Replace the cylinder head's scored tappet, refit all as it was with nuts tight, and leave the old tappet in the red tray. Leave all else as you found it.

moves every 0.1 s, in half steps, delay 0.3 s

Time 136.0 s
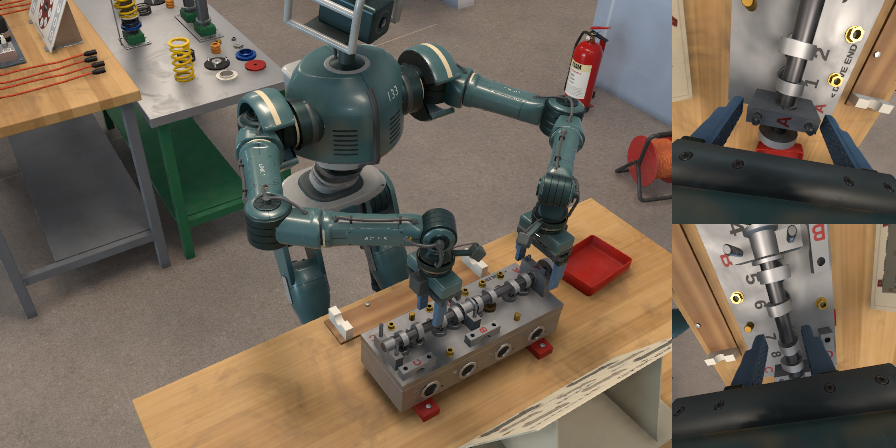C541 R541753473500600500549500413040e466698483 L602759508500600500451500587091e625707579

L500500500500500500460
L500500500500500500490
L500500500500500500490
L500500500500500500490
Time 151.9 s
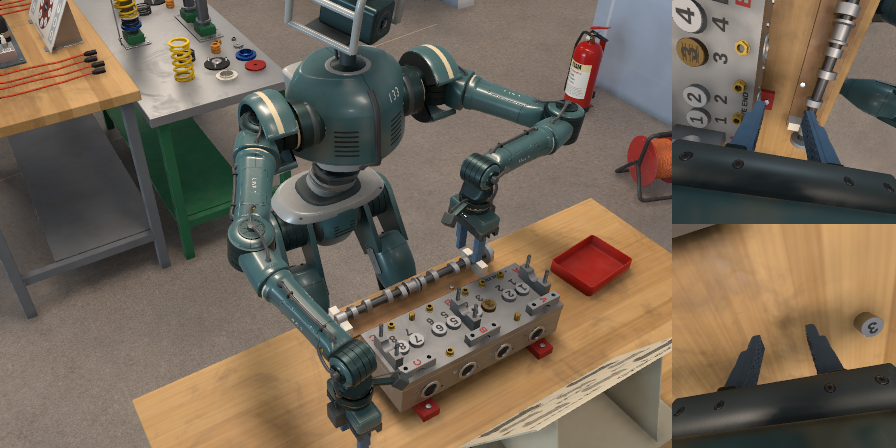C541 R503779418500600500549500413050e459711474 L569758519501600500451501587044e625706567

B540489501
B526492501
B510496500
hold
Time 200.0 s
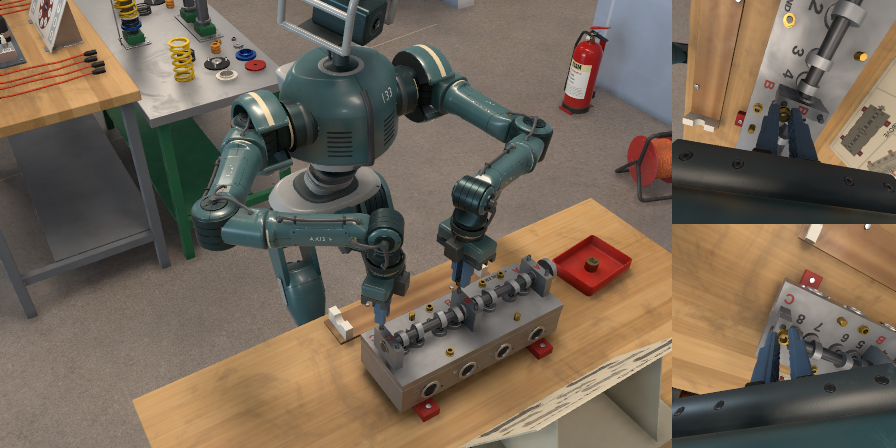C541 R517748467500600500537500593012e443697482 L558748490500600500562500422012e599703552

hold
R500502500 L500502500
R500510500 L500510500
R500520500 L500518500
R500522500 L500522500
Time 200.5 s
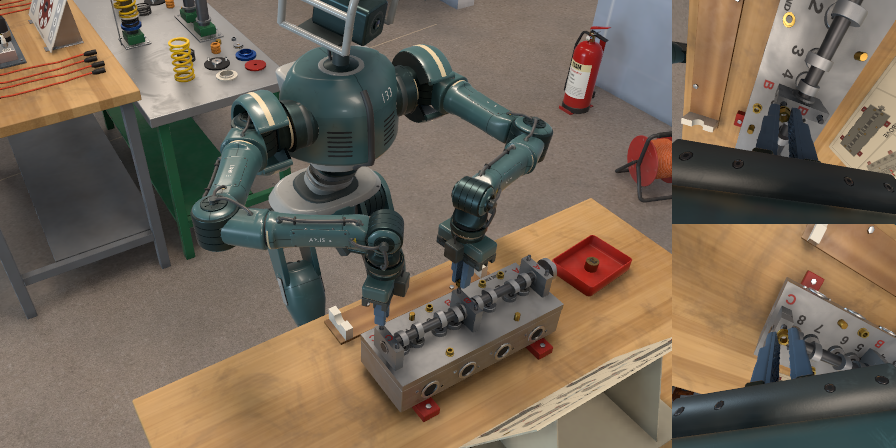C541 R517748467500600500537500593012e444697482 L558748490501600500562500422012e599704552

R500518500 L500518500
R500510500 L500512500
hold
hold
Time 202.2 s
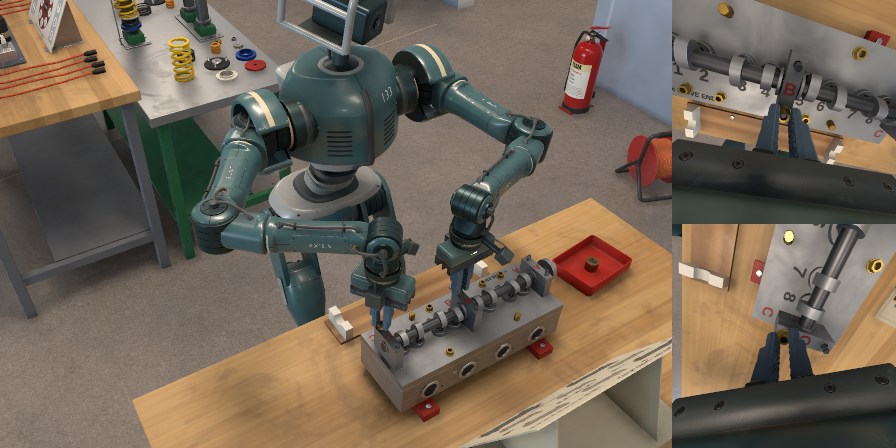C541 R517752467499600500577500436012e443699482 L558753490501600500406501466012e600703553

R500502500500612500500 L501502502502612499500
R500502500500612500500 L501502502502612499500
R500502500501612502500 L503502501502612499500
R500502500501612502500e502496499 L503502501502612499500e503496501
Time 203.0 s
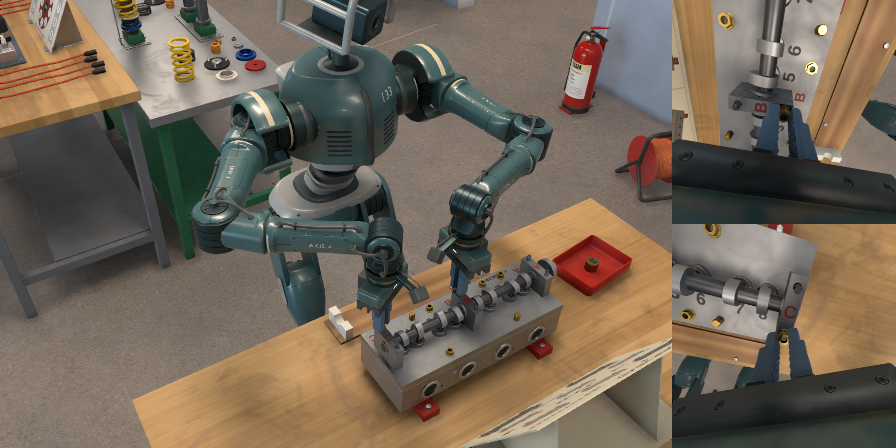C541 R517752467500600500429500430012e443698482 L557753490500600500475500597012e600702553

R500502500500612500500 L504502499500612500500
R500502500500612500500 L504502499500610500500
R500502500502612499500e502496499 L503502497500610500500e501494497
R500502500503610501500 L503502497500610500500
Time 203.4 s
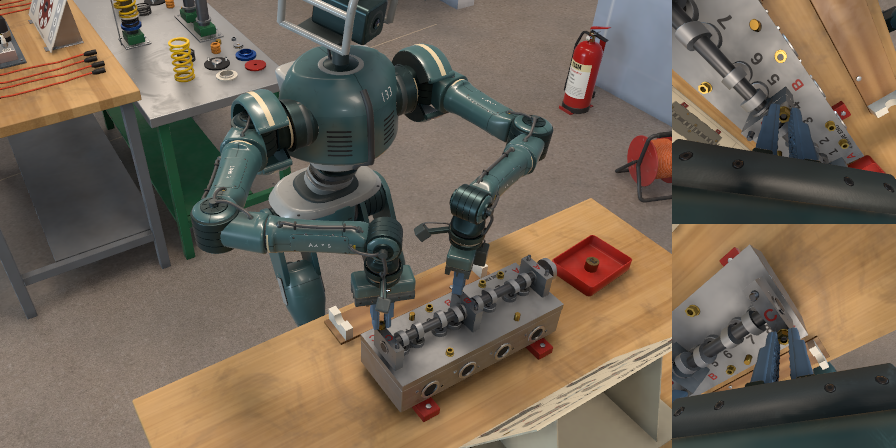C541 R517752467500600499400500505012e443698482 L557753491500600500555500583012e600702553

R500502500501604502510 L501502497498604501510
R500502500500566500500 L501502497498566501500
L499500498
hold
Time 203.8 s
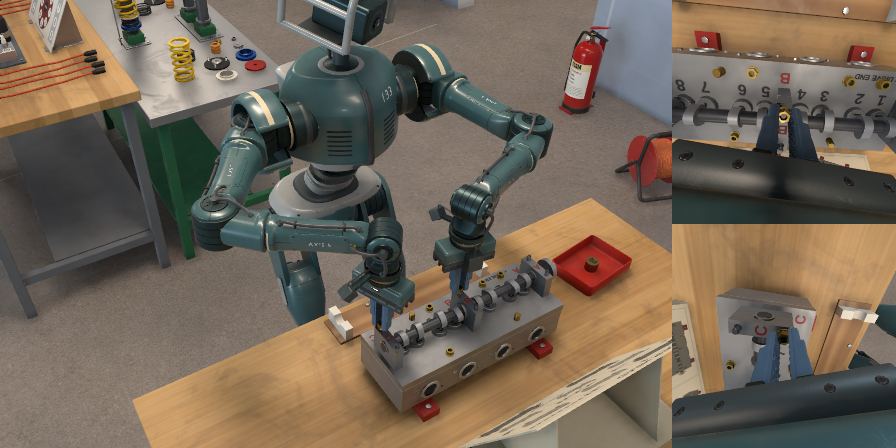C541 R517753467500600500436500577012e443698482 L557753491500600501599500517014e600702553

hold
hold
R502500499500456500500 L500500500500456500500
R500500500500410500500e502498499 L500500500500410500500e502498499
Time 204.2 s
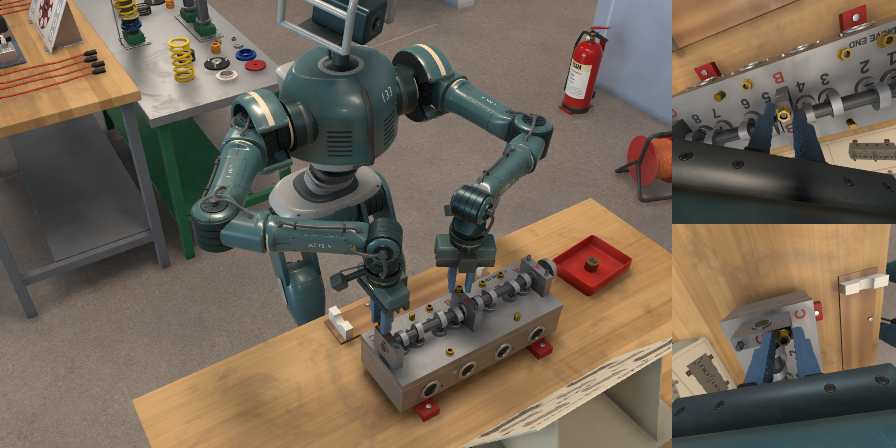C541 R517753467500600500452500588022e443698482 L557753490500600500600500497022e600702553

R500500500500394500500 L500500500500394500500
R500500500500392500500 L500500500501392497500
R500500500500394500500 L500500500502394499500
R500500500500392500500e500496500 L500500500500392500500e499500498
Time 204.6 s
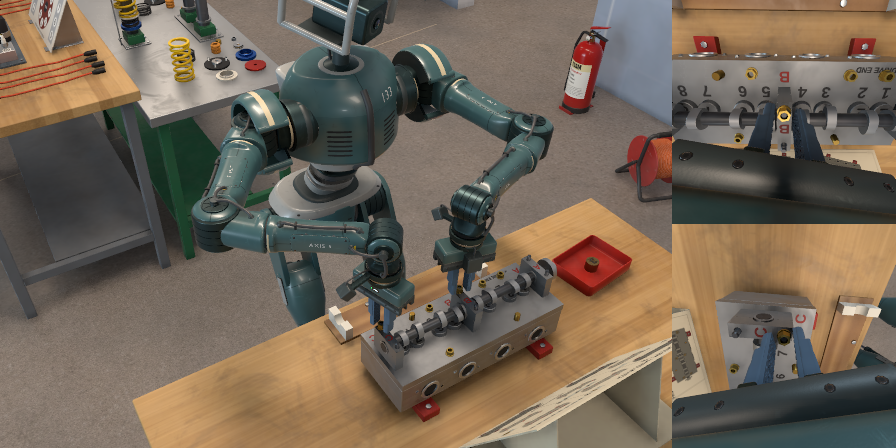C541 R517753467500600500414500552022e443698482 L558753490500600500588500548022e600702553

R500500500500392500500 L501500502499392498500
R500500500500392500500 L500500500499392498500
R500500500500392500500 L500500500500392500500e499496498
R500500500500394500500e500500500 L500500500500394500500
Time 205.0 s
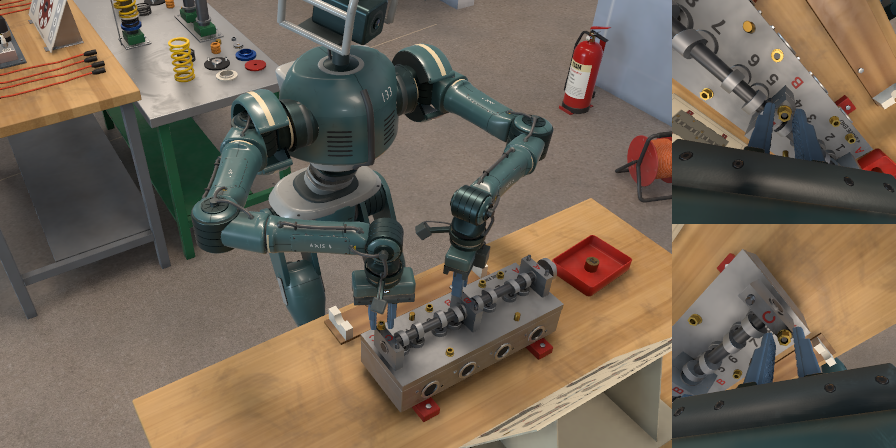C541 R517753467500600500403500475022e443698482 L558753490501600500527500596022e600702553

R500500500500392500500 L500500500500392500500
R500500500500394500500 L500500500500394500500
R498502501500392500500e498496501 L500500500500392500500
R500500500500392500500 L500500500500392500500
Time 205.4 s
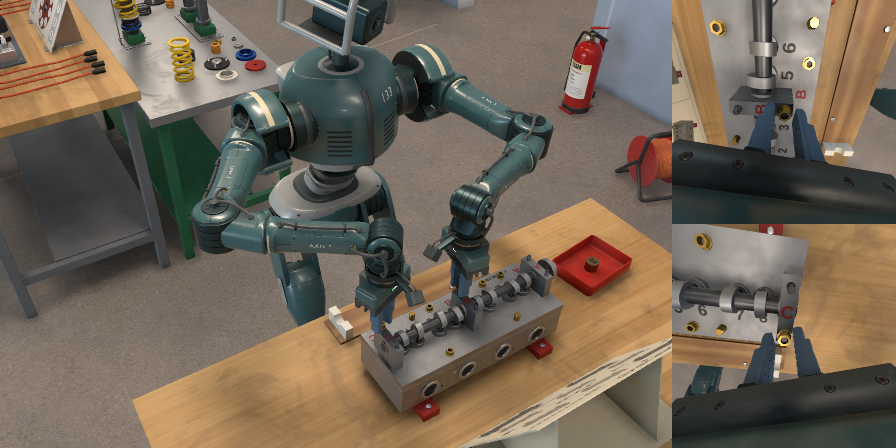C541 R517752467500600500451500413022e443699482 L557753490501600500449500586022e600702553

R500498500500392500500 L500500500500392500500
R500500500500394500500 L500500500500392500500e500502500
R500502500500392500500 L500500500500392500500
R500500500500392500500 L500500500500392500500
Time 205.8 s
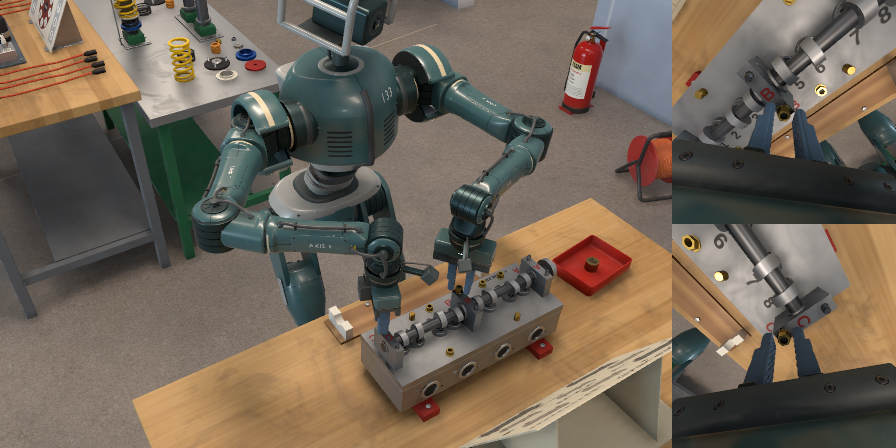C541 R517753467500600500529500404022e443699482 L558753490501600500403501523022e600703553

R500500500500392500500e500498500 L500500500500392500500e500502500
R500500500500392500500 L500500500500392500500
R500498500499392498500 L500500500500394500500
R500500500502392499500e498498501 L500500500500392500500e500502500
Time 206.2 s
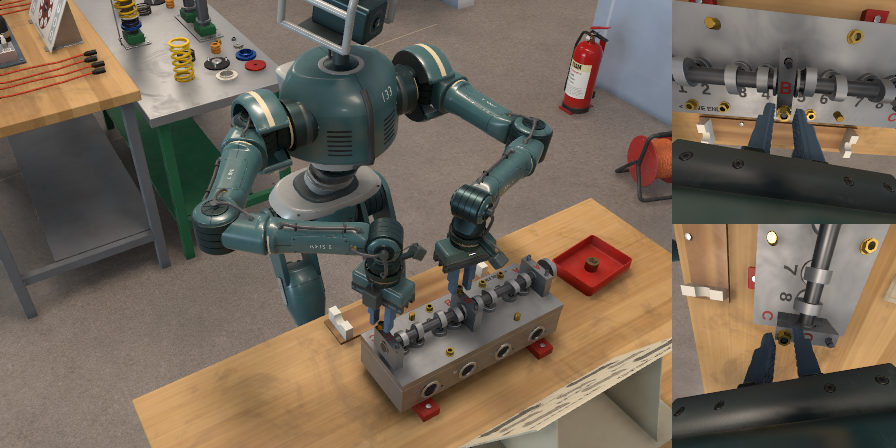C541 R517753467499600500589501455022e443699482 L557753490500600500416500445022e599704553

R499500498500394500500 L500500500500392500500
R500500500500392500500 L500500500500392500500
R500500500500392500500 L500502500500394500500e500502500
R502500499499400498500 L500500500500400500500
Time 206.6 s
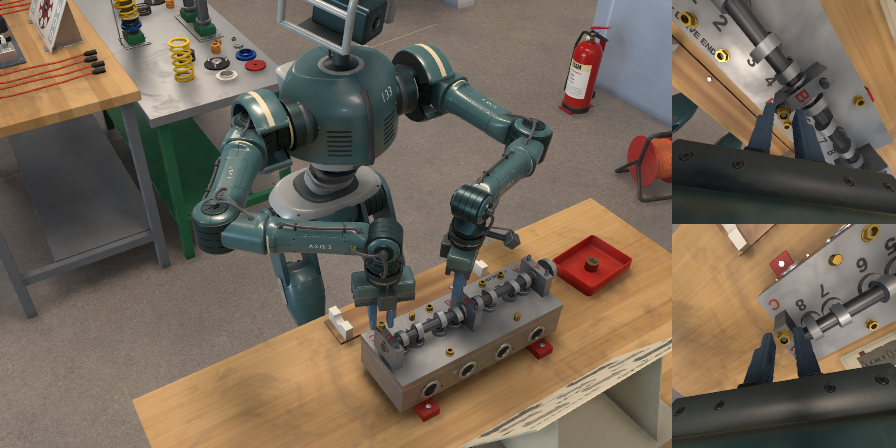C541 R517753467499600500594501533022e443699482 L557753490500600500482500402022e599705553

R500500500499436498500 L500498500500436500500
R500500500500476500500 L500500500500476500500
R500500500
R500500500500500500478 L500500500500500500478
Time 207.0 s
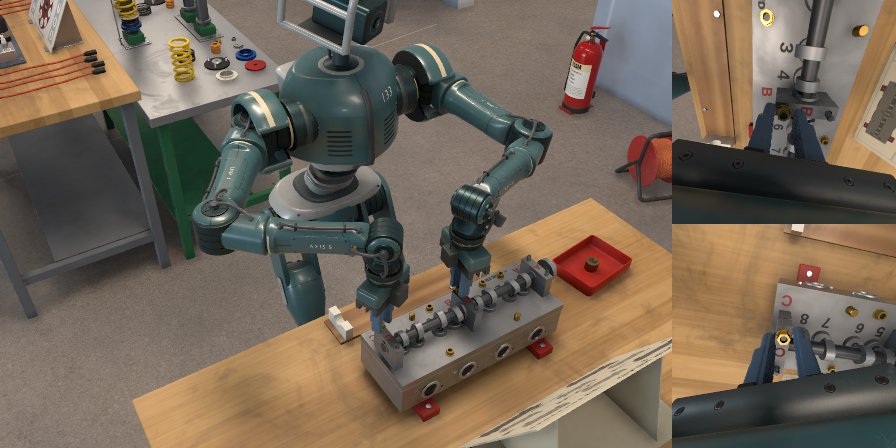C541 R517753467500600500553500584022e443700482 L557753490500600500546500411022e599705553

hold
hold
hold
hold
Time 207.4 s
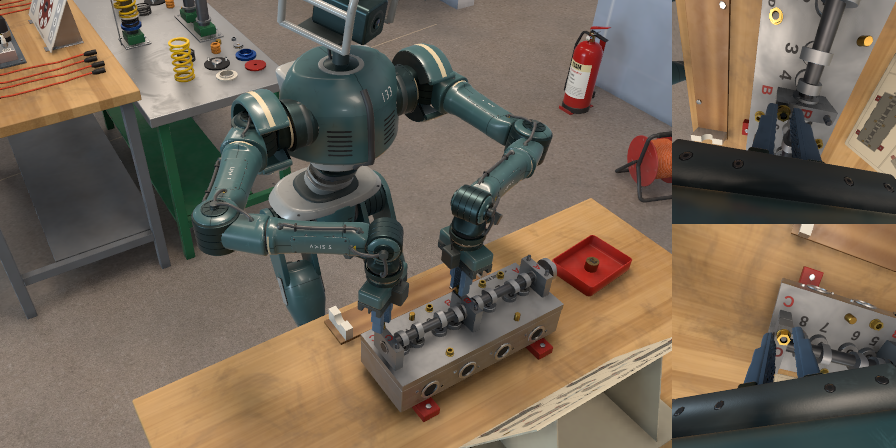C541 R517753467500600500552500586014e443700482 L557753490500600500548500412013e599705553

hold
R500500500500546500500e498492501 L500500500500546500500
R500500500500594500500 L500500500500594500500
R500500500500610500500 L500500500500610500500
R500500500500612500500 L500500500500612500500e499490498
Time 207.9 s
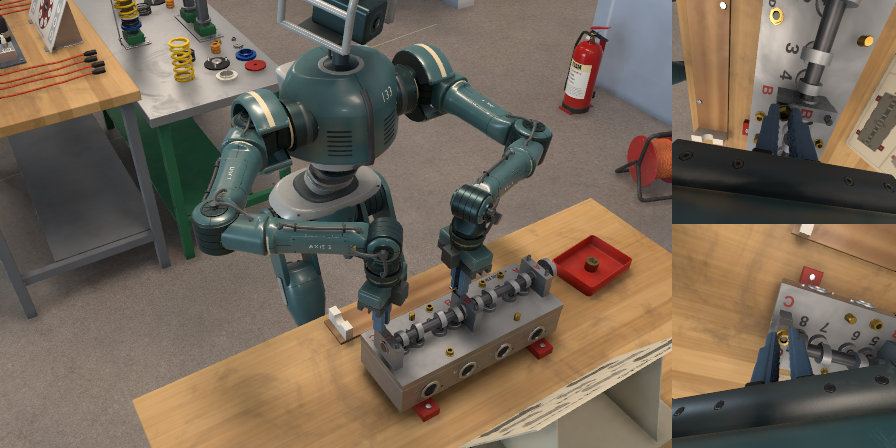C541 R517753467500600500563500578012e443699482 L557753490500600500536500407012e599705553

R500500500500612500500 L500500500500612500500
R500500500500612500500e500498500 L500500500500612500500
R500502500501610502500 L500500500500610500500
R500502500501610502500 L500500500500610500500
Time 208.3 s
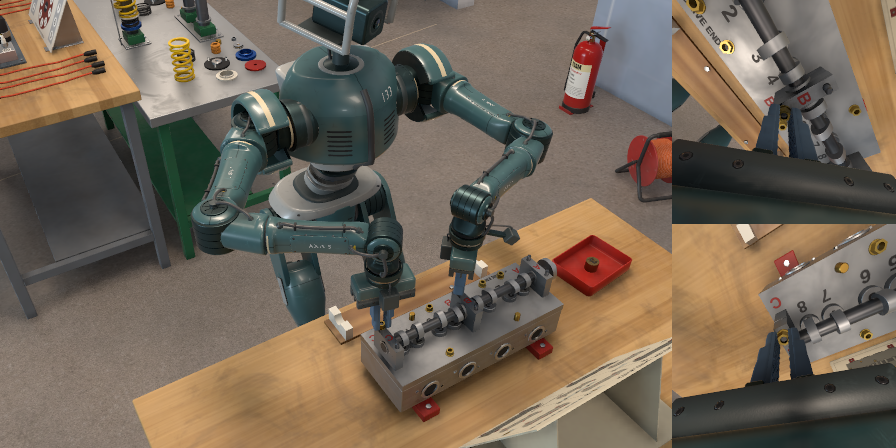C541 R517753467500600500600500506012e443699482 L557753490500600500455500411012e600704553

R500502500500612500500e500496500 L500500500500612500500e500504500
R500502500500610500500 L500500500500610500500e499494498
R500502500500610500500 L500500500500610500500
R500502500500612500500 L500502500500612500500
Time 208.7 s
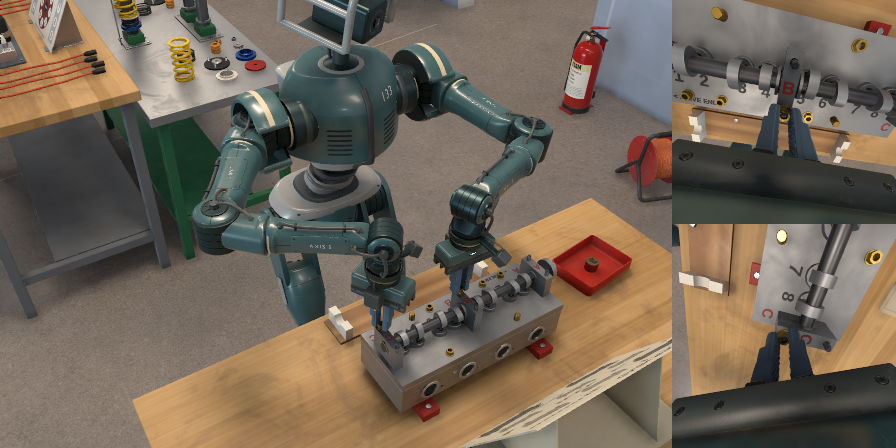C541 R517753467500600500572500430012e443699482 L557753490501600500404501473012e600704553

R500502500500614500500 L500502500500614500500
R500502500500612500500e500496500 L500502500500612500500e499496498
R500502500500610500500 L500502500502610499500
R500502500500612500500 L500502500500612500500
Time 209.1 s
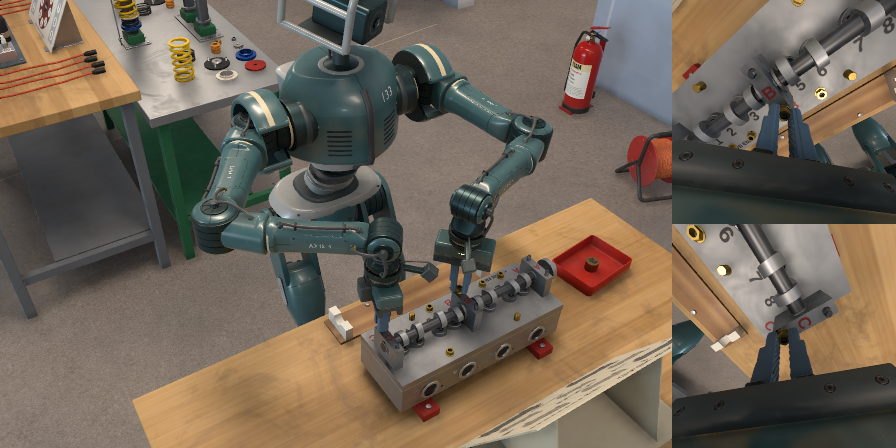C541 R517753467500600499497499400012e443699482 L557753490501600500415501553012e600704553

R500502500502610499500e500498500 L500502500500610500500e499496498
R500502500500612500500 L500500500500612500500
R500502500500612500500 L500502500500612500500
R500502500500612500500 L500502500500612500500e499496498
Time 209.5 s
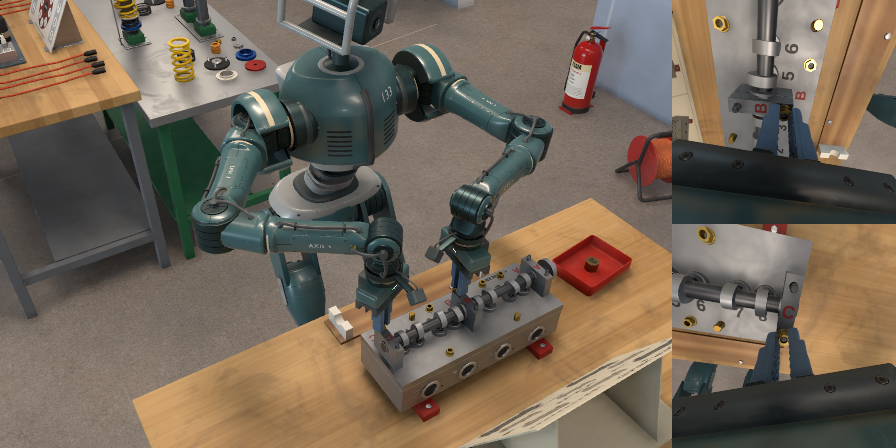C541 R517753467500600500424500435012e443698482 L557753490501600500482500598012e600703553

R500502500500612500500e500498500 L500502500500612500500
R500502500500610500500 L500502500500610500500
R500502500500612500500 L500502500500612500500
R500502500500610500500e498496501 L500502500502610499500
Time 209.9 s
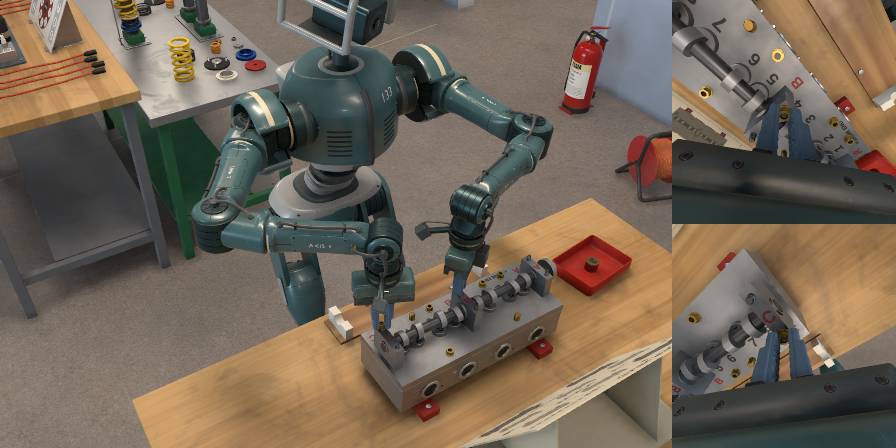C541 R517753467500600499401500512012e443698482 L557753490501600500560500580012e600702553

R500502500500612500500 L500502500502612499500
R500502500500604500510 L500502500501604502510e499496498
R500502500500566500500 L500500500501566502500
R500500500500524500500 L500500500500524500500
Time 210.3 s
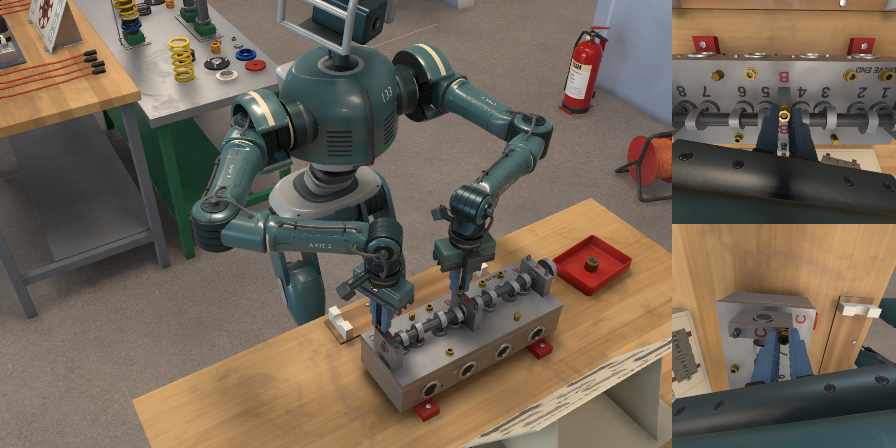C541 R517753467500600499442500581012e443698482 L557753490501600500600499509012e600702553

hold
hold
hold
R502500499500454500500 L500500500500454500500
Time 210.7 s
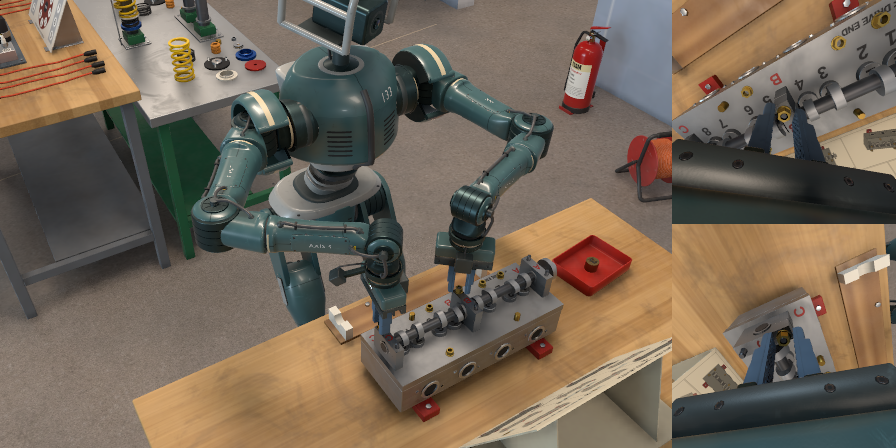C541 R517753467499600500469500595022e443698482 L557753491500600500598500479022e600701553

R502500499500410500500 L500500500500410500500
R500500500502394499500e498496501 L500500500500394500500
R498500501502392499500 L500500500500392500500
R500500500500392500500 L500500500500392500500e499494498
R500500500500392500500 L500500500500392500500
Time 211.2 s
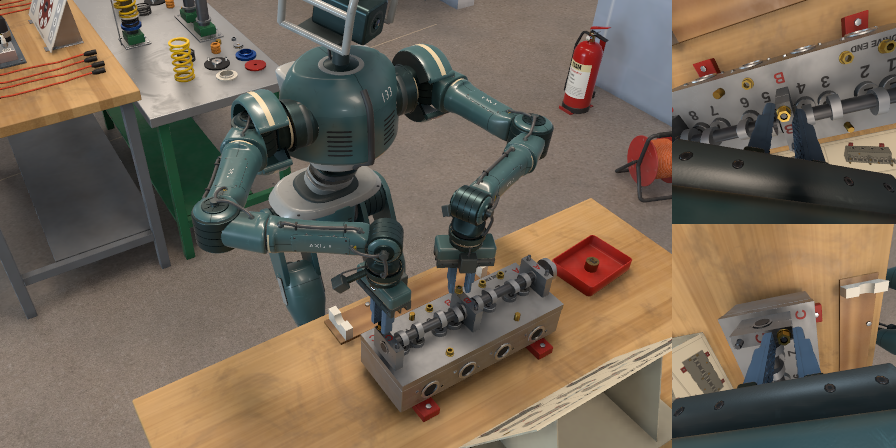C541 R517753467500600500432500574022e443698482 L557753490500600500598500522022e600702553

R500500500500392500500 L502500499500392500500
R500500500499392498500 L500500500502392499500
R500500500500392500500e498496501 L500500500502392499500
R500500500500392500500 L500500500499392498500
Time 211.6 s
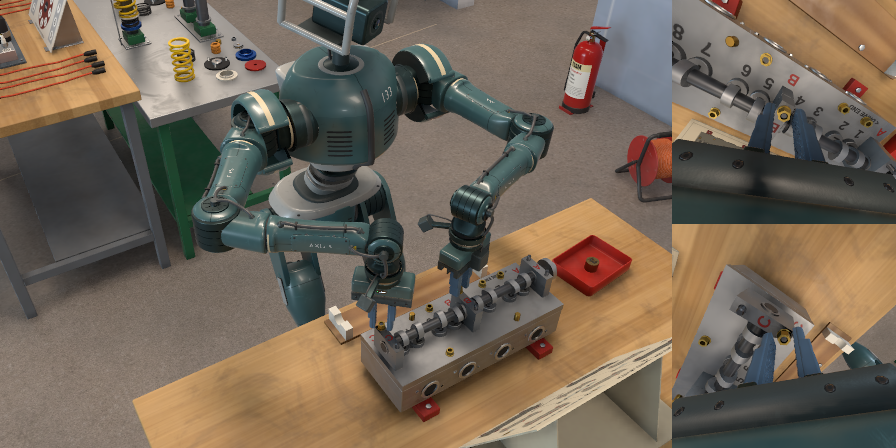C541 R517753467499600500400499502022e443699482 L557753490500600500552500586022e600702553

R500500500500392500500 L500500500499392498500e500498500
R500500500500392500500 L500500500500392500500
R500500500500392500500 L500500500500392500500
R500500500500392500500e500500500 L500500500500392500500
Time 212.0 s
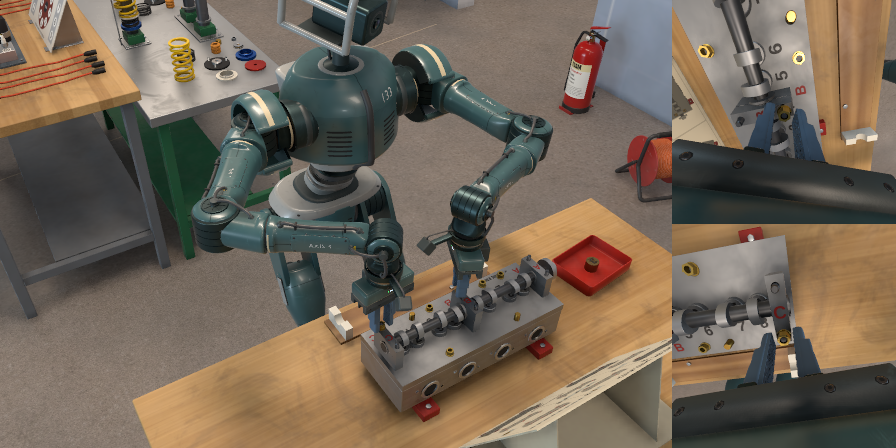C541 R517753467500600500429500429022e443699482 L558753490501600500474500597022e600703553

R500500500500392500500 L500500500500392500500
R500500500500392500500 L500500500500392500500e500500500
R500502500500392500500 L500500500500392500500
R500500500500390500500 L500500500500390500500
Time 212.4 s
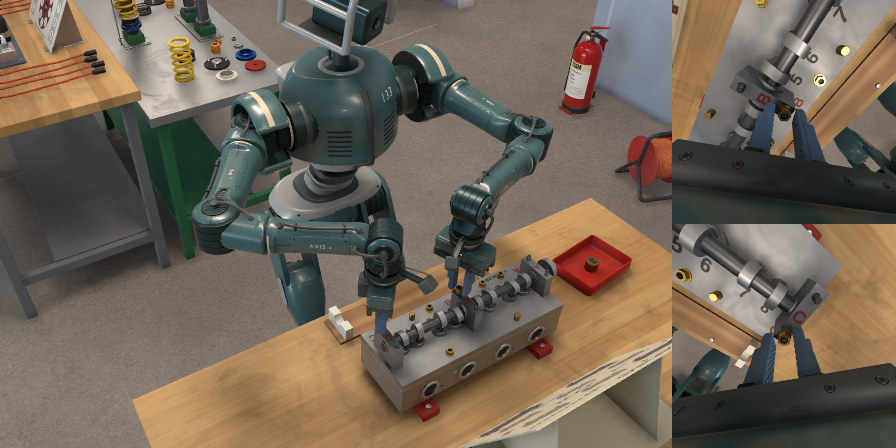C541 R517753467500600500502500400022e443699482 L558753490501600500412500548022e600703553

R500500500500392500500e500496500 L500502500500392500500e499500498
R500500500499392498500 L500500500500392500500
R500498500499392498500 L500498500500392500500
R500500500500392500500 L500498500500392500500
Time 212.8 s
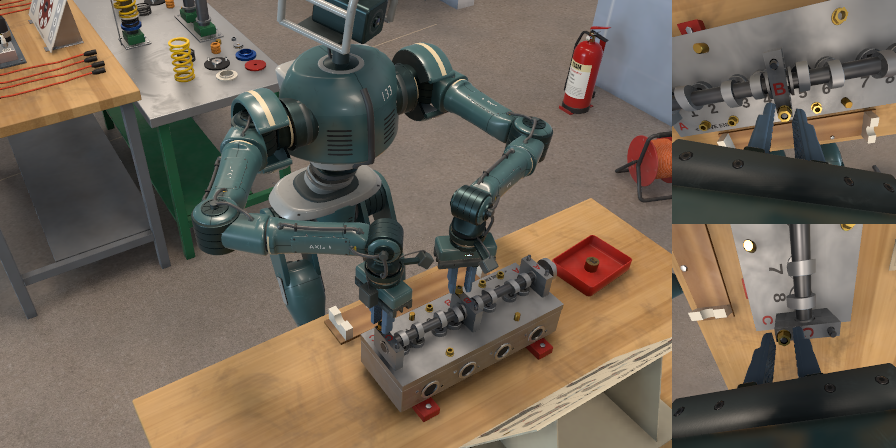C541 R517753467499600500574501432022e443699482 L558753490500600500405500470022e600704553

R500500500500394500500e502496499 L500502500500394500500e499500498
R500500500500392500500 L500502500500392500500
R500500500500392500500 L500500500500392500500
R500502500500400500500 L500500500500400500500
